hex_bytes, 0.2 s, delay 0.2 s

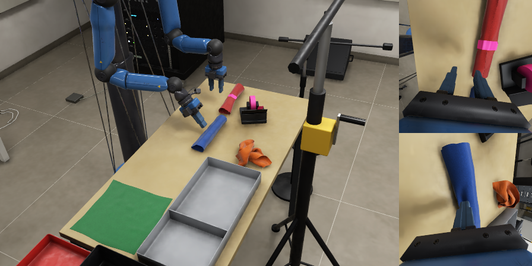R -47 1108 1527, 54 80 -28, 71 -60 -37, 0. L 22 1058 1754, -1 100 0, 89 1 -46, 40. Base. Camera 1165, -4 60 80, 100 6 0

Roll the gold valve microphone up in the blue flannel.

8037F8843800800800FED80080080080080080092E800800800
